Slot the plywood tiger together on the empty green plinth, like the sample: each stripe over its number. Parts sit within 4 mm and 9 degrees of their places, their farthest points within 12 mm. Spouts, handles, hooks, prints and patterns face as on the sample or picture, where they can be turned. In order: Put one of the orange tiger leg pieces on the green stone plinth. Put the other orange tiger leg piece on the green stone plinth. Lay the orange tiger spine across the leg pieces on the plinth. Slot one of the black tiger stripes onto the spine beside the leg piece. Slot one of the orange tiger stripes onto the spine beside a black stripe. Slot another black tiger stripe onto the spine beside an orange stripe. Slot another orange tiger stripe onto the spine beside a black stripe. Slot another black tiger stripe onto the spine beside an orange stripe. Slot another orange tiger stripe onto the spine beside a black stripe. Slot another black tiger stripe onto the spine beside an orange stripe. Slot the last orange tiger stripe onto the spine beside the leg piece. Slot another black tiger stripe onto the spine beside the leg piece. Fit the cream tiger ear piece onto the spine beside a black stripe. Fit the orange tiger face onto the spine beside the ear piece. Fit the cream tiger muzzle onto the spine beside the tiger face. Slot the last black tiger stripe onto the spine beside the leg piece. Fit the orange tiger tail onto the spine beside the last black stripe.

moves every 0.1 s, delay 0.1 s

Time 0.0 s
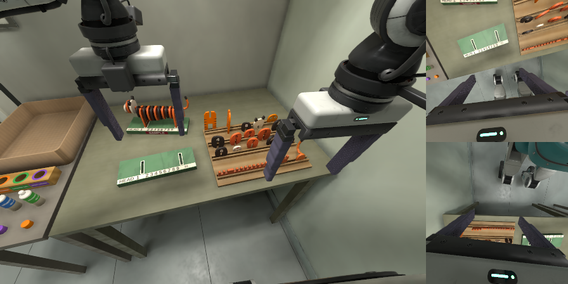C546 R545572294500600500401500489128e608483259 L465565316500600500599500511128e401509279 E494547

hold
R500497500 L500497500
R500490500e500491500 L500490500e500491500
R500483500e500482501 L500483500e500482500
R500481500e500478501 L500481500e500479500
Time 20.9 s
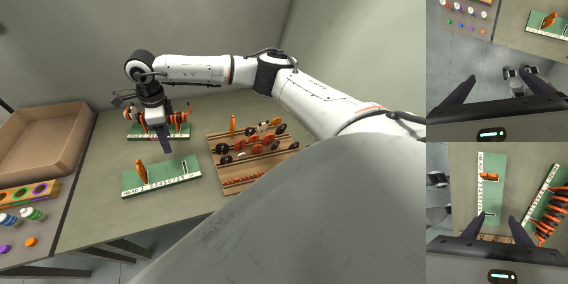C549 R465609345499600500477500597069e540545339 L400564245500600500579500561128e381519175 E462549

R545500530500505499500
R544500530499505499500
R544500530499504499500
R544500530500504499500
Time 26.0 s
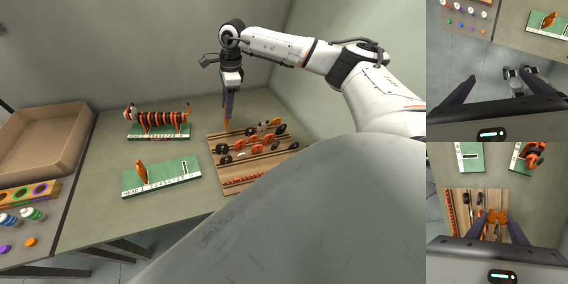C549 R510601372500600500487500599057e574541337 L400564245500600500579500561128e381519176 E462549

R462513463500494500500
R462517464499494501500
R462518464499495501500
R462518465500495500500
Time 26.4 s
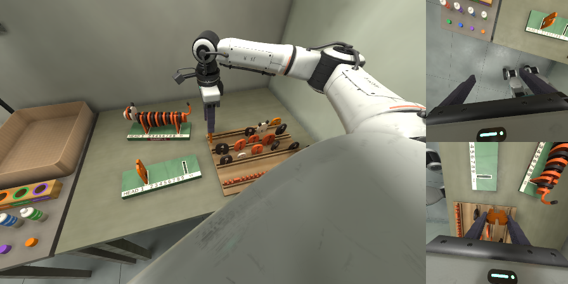C549 R495606358500600500480500598057e567543338 L400564245500600500579500561128e381519176 E462549

R463519466500495500500e468506503
R465519467499495501500e470507501
R471517473
R479516479500499501500
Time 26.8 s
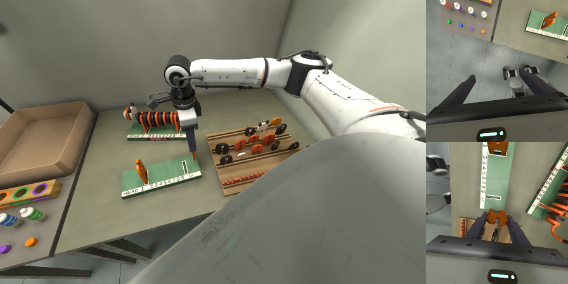C549 R477616341500600500471500596057e551548339 L400564245500600500579500561128e381519175 E462549

R487514487500499500500
R493511494
R497506498
hold
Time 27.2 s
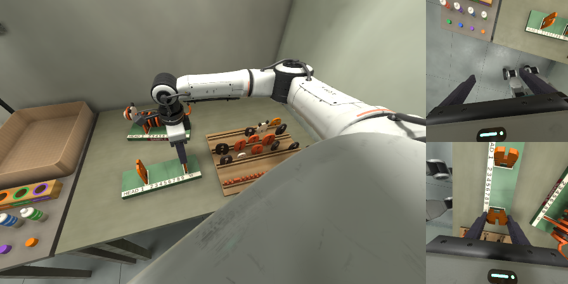C549 R472621337501600500471500596057e546551339 L400564245500600500579500561128e381519175 E462549

hold
hold
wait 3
R500504500500500501500
R500507500501501501500
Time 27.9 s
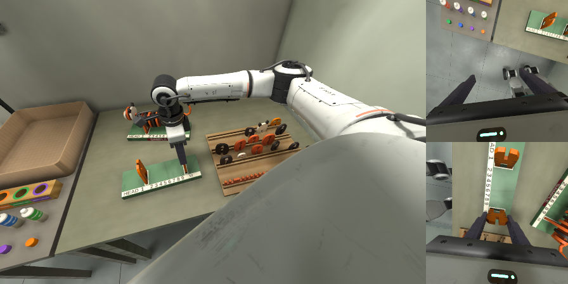C549 R472622337500600500471500596057e547551339 L400564245500600500579500561128e381519175 E462549

R500509500
R500509500
R500509500
R500508500
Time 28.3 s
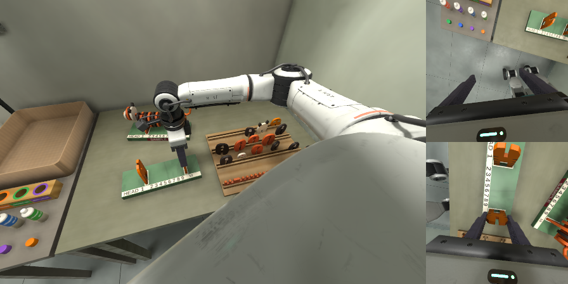C549 R472626337499600501472499596057e547553338 L400564245500600500579500561128e381519175 E462549

R500505500
R500502500
hold
hold
R500501500500500500510
R500500500500500500509
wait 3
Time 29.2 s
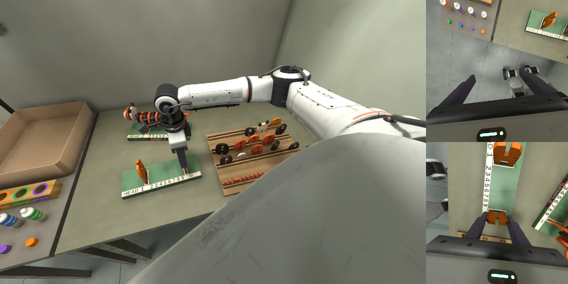C549 R471627336500600501471499596057e547553338 L400564245500600500579500561128e381519175 E462549

hold
hold
hold
hold
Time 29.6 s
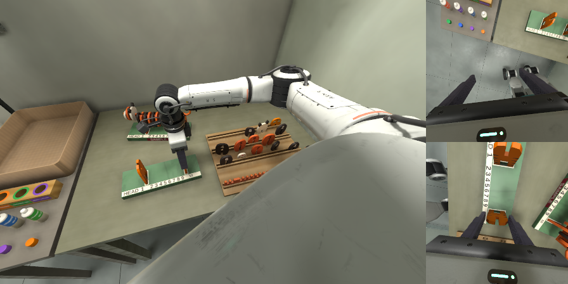C549 R471627336499600501471499596066e547553338 L400564245500600500579500561128e381519175 E462549

R500493500
R500484500
R500475500
R501471500500500500460
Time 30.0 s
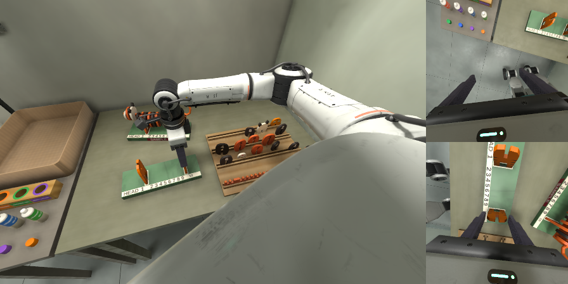C549 R472621336499600501472499596066e547551339 L400564245500600500579500561128e381519175 E462549

R506475499500502500460
R512482498500505500460
R517490497500511500500
R521496496499516500477
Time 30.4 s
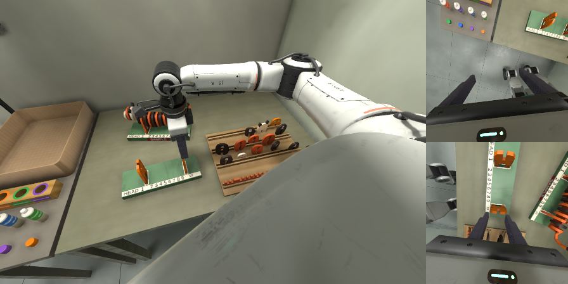C549 R476612336499600501480499598026e552547339 L400564245500600500579500561128e381519175 E462549

R520500497499518500500
R516502497500518500500
R513502497500518499500
R512502498500519499500
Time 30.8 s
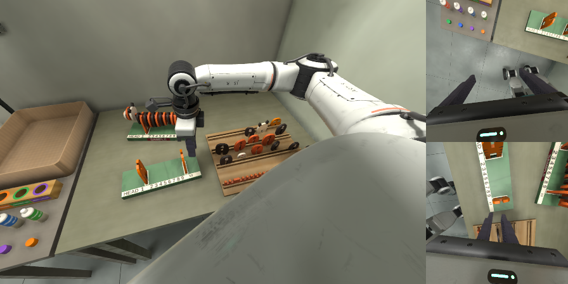C549 R483612334499600501505499600024e558548339 L400564245500600500579500561128e381519175 E462549

R512502498500519500500
R512502498500518500500
R512502498499518500500
R512503499499519500500
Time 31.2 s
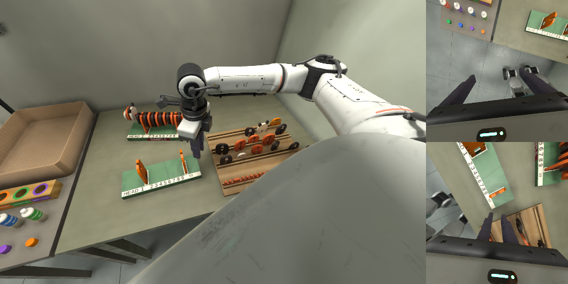C549 R489613333500600501533499594024e563548338 L400564245500600500579500561128e381519175 E462549

R512503498500518500500
R512502498500518500500
R511502498500518500500
R511502498500519499540
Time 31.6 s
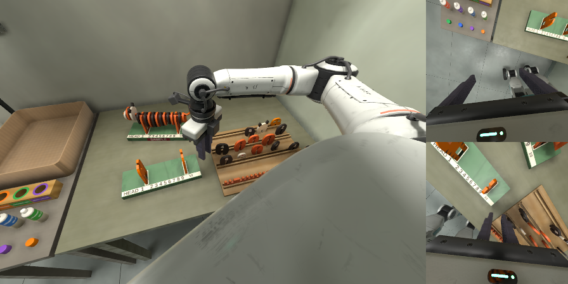C549 R495614333499600501561500579024e570549337 L400564245500600500579500561128e381519175 E462549

R512502498500519499540
R512502498500518500540
R512503498500518500540
R512503498500518500540e511496497
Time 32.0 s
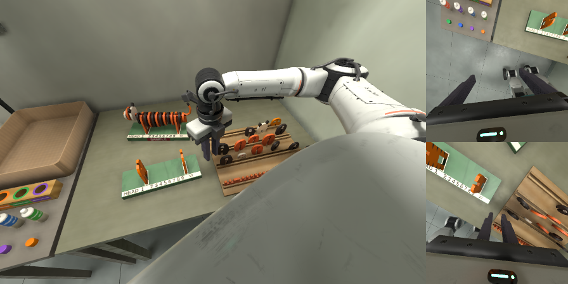C549 R500615332500600501581499558041e575549335 L400564245500600500579500561128e381519175 E462549

R511502498500518500525
R511501498500519500462
R512502498499519500500
R512503498499518500500
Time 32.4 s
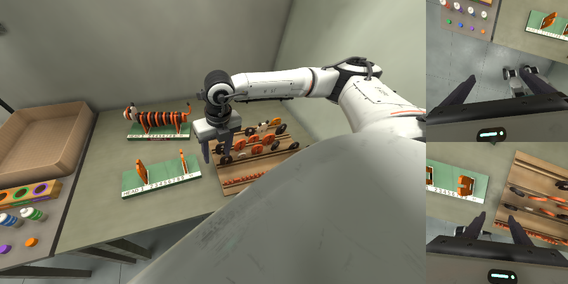C549 R505616331500600500595500532066e580548334 L400564245500600500579500561128e381519175 E462549

R512503498500518500500
R512502498500518500500
R512502498500519500500
R511502498500519499500
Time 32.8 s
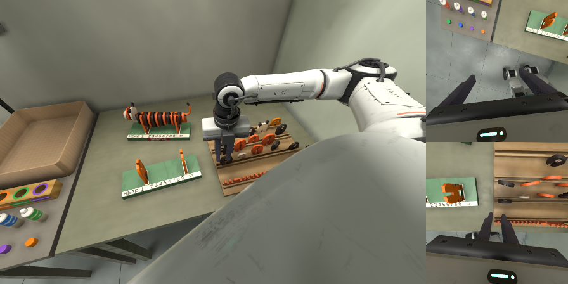C549 R510617330500600500600500504024e586547331 L400564245500600500579500561128e381519175 E462549

R511502497500518499500
R512503498500518500500
R512503498500518500500
R512502498500518500500
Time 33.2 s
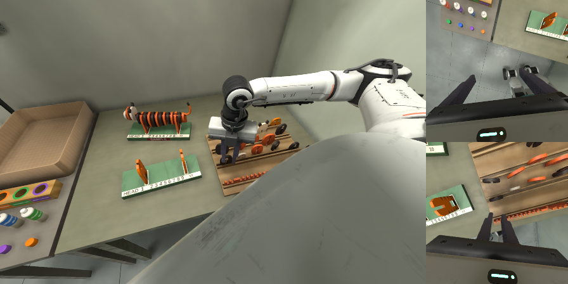C549 R515618329500600500597500476024e590547329 L400564245500600500579500561128e381519175 E462549

R511502498500518500500
R511502498500519500500
R512502498500519500500
R512502498500518500500
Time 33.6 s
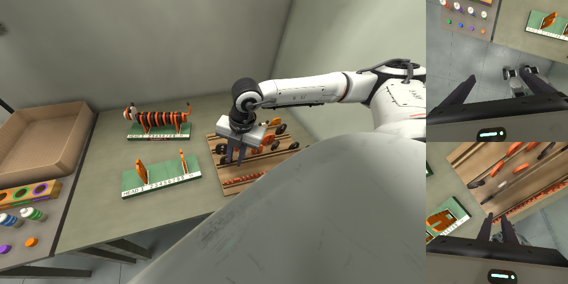C549 R521619328500600500586500449024e595545326 L400564245500600500579500561128e381519175 E462549

R512502498500518500500
R511502498500518500500
R511502498500518500500
R512503498500519500500
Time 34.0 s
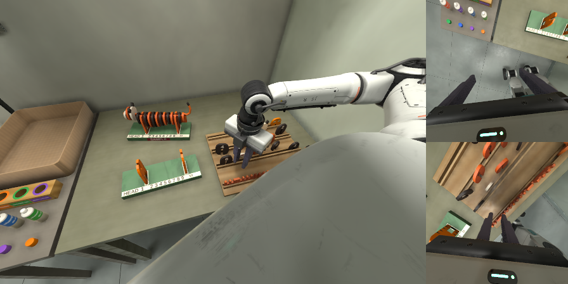C549 R526620327500600500568500427024e600543322 L400564245500600500579500561128e381519175 E462549

R512503498499519500500
R513503498499518500500
R515503497500518500500
R517504497500518500500
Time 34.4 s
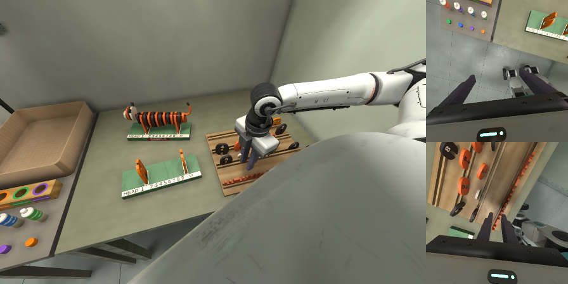C549 R532622326500600500544500410024e605540318 L400564245500600500579500561128e381519175 E462549

R520507496500516500500
R521510496500514500500
R515510498500508500500
R509509499500503499500
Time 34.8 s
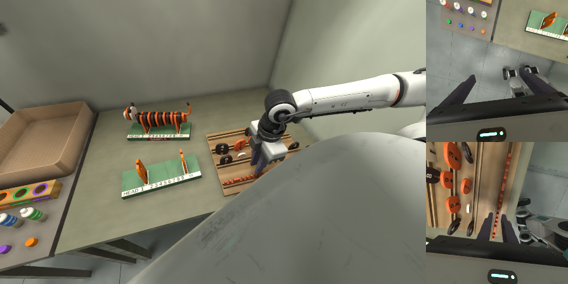C549 R540625325500600500525500403024e611536312 L400564245500600500579500561128e381519175 E462549

R504506500
R501502499500500500500
hold
R500500500
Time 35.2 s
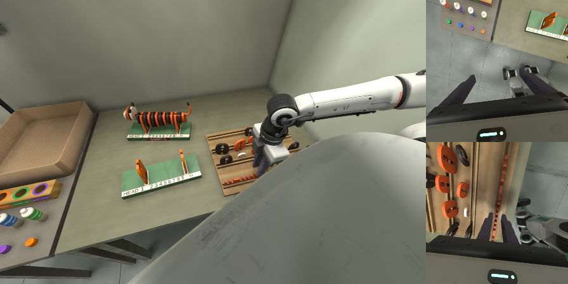C549 R541627324500600500525500403024e611536312 L400564245500600500579500561128e381519175 E462549

hold
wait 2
R500505500
R500510500
R500516500
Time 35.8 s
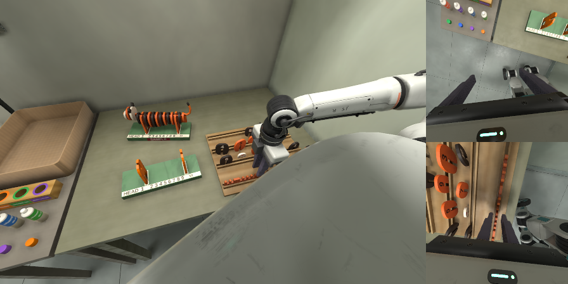C549 R541629324500600500525500403024e611537312 L400564245500600500579500561128e381519175 E462549

R500520500
R500519501
R500516500
R500512500
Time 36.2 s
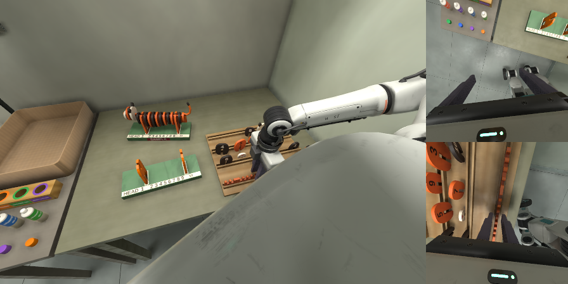C549 R541637324500600500525500403024e609539314 L400564245500600500579500561128e381519175 E462549

R500509500
hold
R500501500
hold
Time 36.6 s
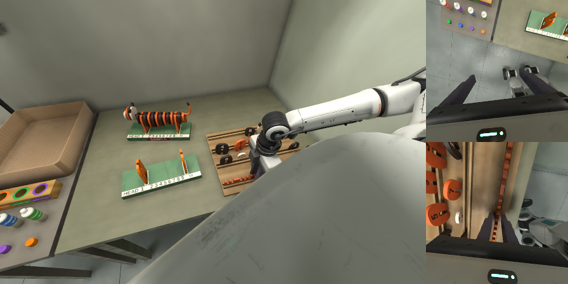C549 R541640324500600500525500403024e608540315 L400564245500600500579500561128e381519175 E462549

R500500500500500500476
hold
hold
hold
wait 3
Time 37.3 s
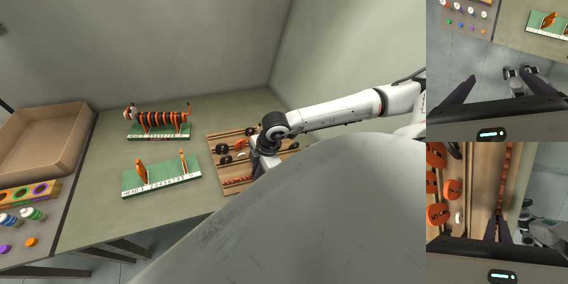C549 R541640324500600500525500403007e608540315 L400564245500600500579500561128e381519175 E462549

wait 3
R500493500
R500484501
R496476501500498500500
R491471501500495500500
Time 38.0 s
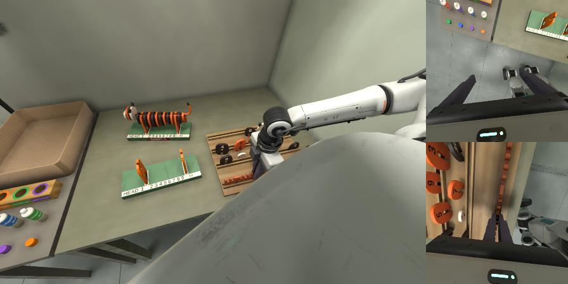C549 R540633325500600500526500403007e609538314 L400564245500600500579500561128e381519175 E462549

R484472501500489500500
R478478501500484500500
R478484501500482500500
R481489502500481500500
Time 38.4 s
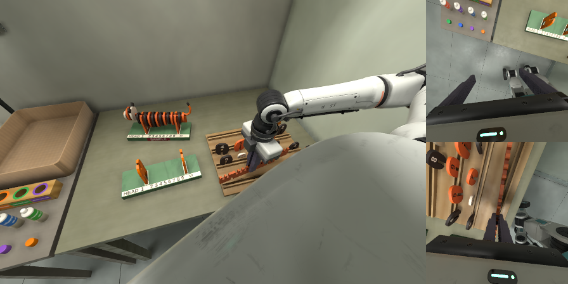C549 R532623325500600500546500411007e605541318 L400564245500600500579500561128e381519175 E462549

R483492502500481500500e485505513
R484493501500481500500
R485493501500482500500
R485494501500482500500
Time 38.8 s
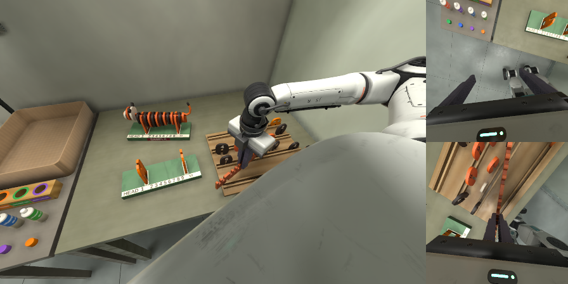C549 R525620326500600500570500428007e599543323 L400564245500600500579500561128e381519175 E462549

R485494501500481500500
R485494501500481500500
R485494501500482500500
R484495501500482500500
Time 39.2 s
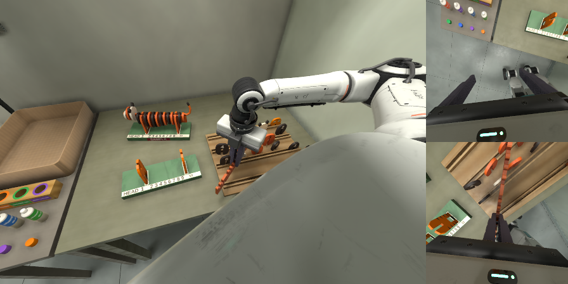C549 R518617326500600500588500452007e593546327 L400564245500600500579500561128e381519175 E462549

R484495501500481500500
R484495501500481501500
R485495502500482501500
R485495501500482500500
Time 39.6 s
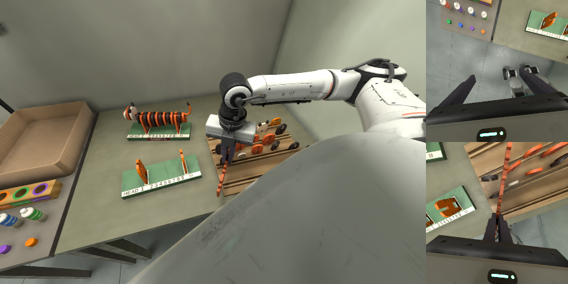C549 R511615327500600500598500479007e586547331 L400564245500600500579500561128e381519175 E462549

R484495501501481500500e483499508
R484495501501481500500
R484495501500481500500
R485495501500482500500
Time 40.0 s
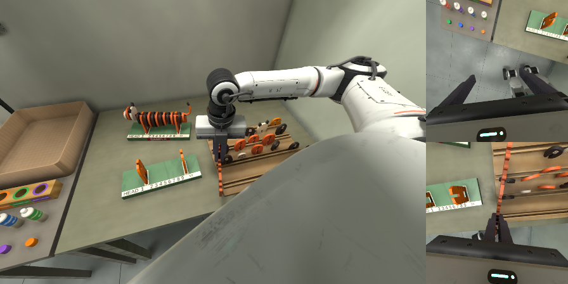C549 R504613327500600500600499508007e578547334 L400564245500600500579500561128e381519175 E462549

R485495501500482501500
R484495501500481500500
R484495501500481500500
R484496502500482500500
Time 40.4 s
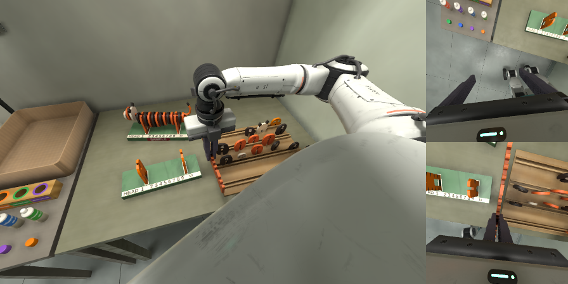C549 R497611328500600500593500537007e571548337 L400564245500600500579500561128e381519175 E462549

R484496502500482501500
R485495501500481501500
R485494501500481500500
R484495501501481500500
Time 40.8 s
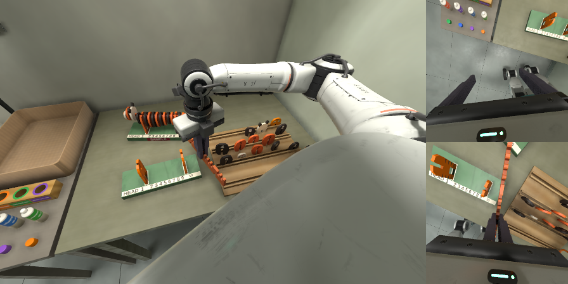C549 R490608328500600500578500562007e564548338 L400564245500600500579500561128e381519175 E462549

R484496501501482500500
R485495501500482500500
R485495501500481500500
R484496501500481501500
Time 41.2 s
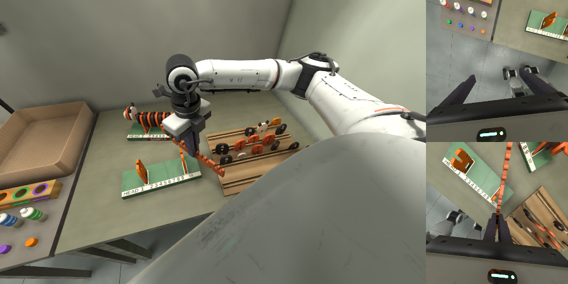C549 R483606329500600501557499582007e557547339 L400564245500600500579500561128e381519175 E462549

R484496501500482500500
R484496501500482500500
R484496501500481500500e485494501
R484496501500481501500
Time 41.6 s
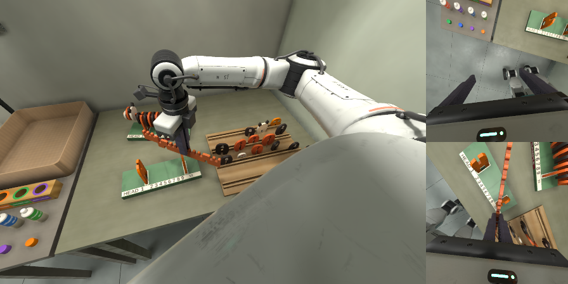C549 R476605329500600500531500595007e550545340 L400564245500600500579500561128e381519175 E462549

R484497502500481501500
R484497501500481500500
R483498501501482500500
R481498501501482500500
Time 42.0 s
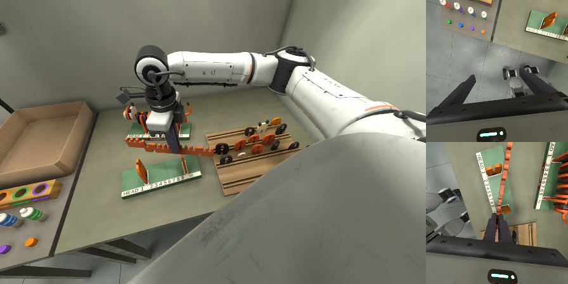C549 R468603330500600500503500600007e543544339 L400564245500600500579500561128e381519175 E462549

R478499502500481500500
R475502502500482501500
R474508502500485501500
R476513502500489501500
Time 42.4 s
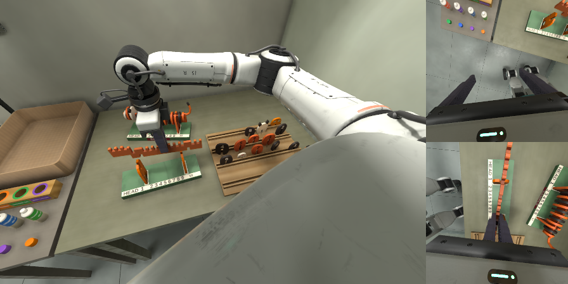C549 R458605331500600500476500597007e533544338 L400564245500600500579500561128e381519176 E462549

R485514501500494500500
R494512500501497500500
R498507500
hold
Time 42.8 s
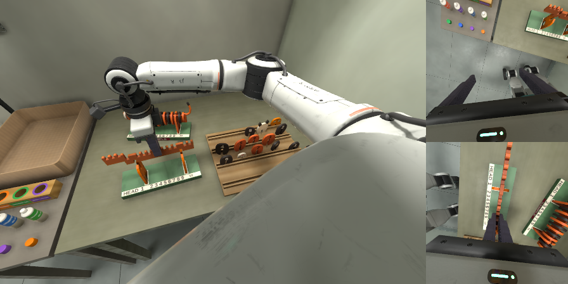C549 R454610331500600501470499595007e529546336 L400564245500600500579500561128e381519175 E462549

hold
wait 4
R499502500499500500500
R499504499
R499504499
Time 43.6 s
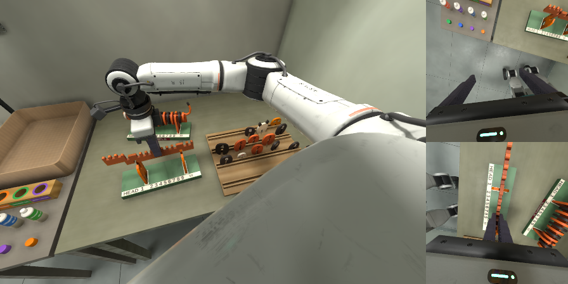C549 R453610331500600500470500595007e529546336 L400564245500600500579500561128e381519175 E462549

R499504500
R499505500
R500505499
R500504500
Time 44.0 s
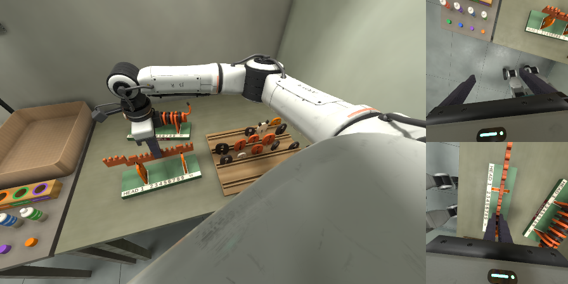C549 R453612331500600500470500595007e528548336 L400564245500600500579500561128e381519175 E462549

R500504500
R499506500
R500508500
R501508500
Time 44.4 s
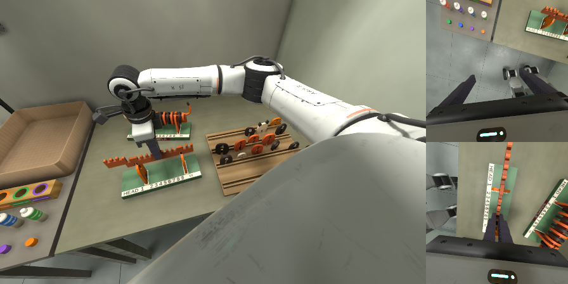C549 R453613331499600500470500595007e528548336 L400564245500600500579500561128e381519176 E462549

R501508500
R501508500
R501508501
R501509501
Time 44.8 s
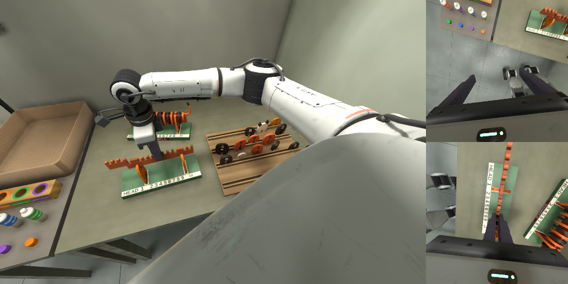C549 R453616331499600500470500595007e528549336 L400564245500600500579500561128e381519176 E462549

R502510500
R502511500
R502510501
R502507501
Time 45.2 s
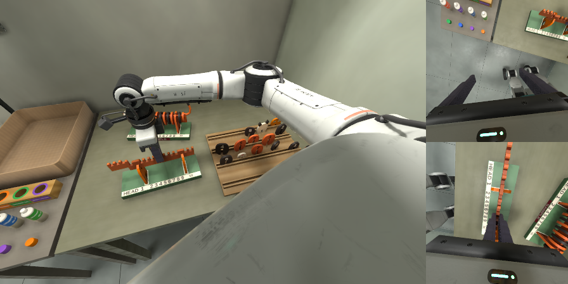C549 R453619331499600500470500595007e529551336 L400564245500600500579500561128e381519176 E462549

hold
hold
R501503500
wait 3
R503505500
R504507501499501500500
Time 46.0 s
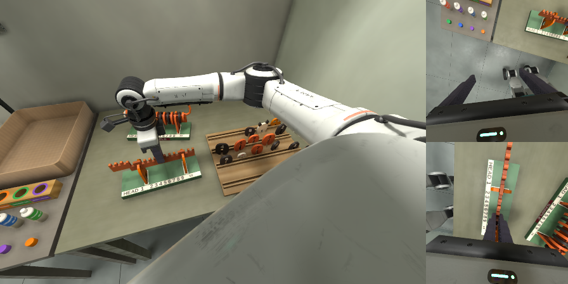C549 R454620331499600500470500595007e529551336 L400564245500600500579500561128e381519176 E462549

R503508501
R501508500
R501508500
R500507500
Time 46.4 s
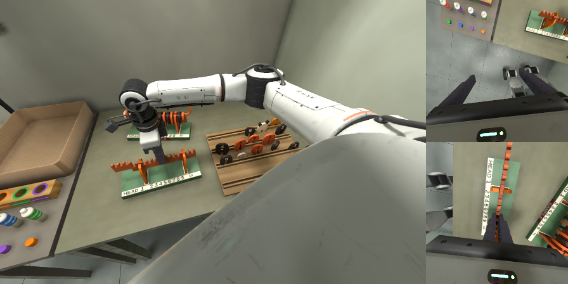C549 R455622331499600499471500596007e530552336 L400564245500600500579500561128e381519176 E462549

R498507499
R497509499
R496511498
R495510498
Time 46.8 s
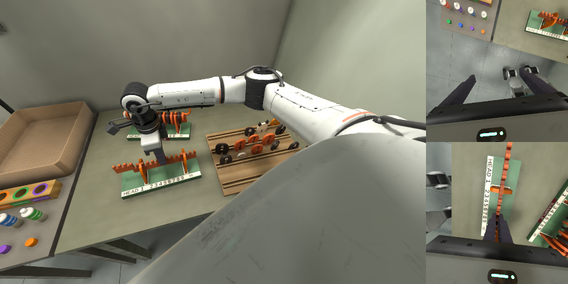C549 R454624332500600500471500596007e529553335 L400564245500600500579500561128e380519176 E462549

R497508498
hold
hold
R501504500499500499515
